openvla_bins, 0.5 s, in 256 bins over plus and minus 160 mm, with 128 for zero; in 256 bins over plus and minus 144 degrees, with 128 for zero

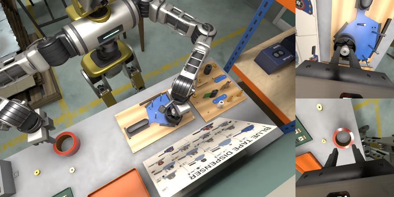R -371 140 679, 3 46 89, -36 -82 44, 44. L 121 55 781, 1 46 89, -42 -80 42, 26. Base. Camera 1659, -3 -46 -89

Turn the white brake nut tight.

128 128 128 128 128 128 102 128 128 128 129 154 178 47 128 128 128
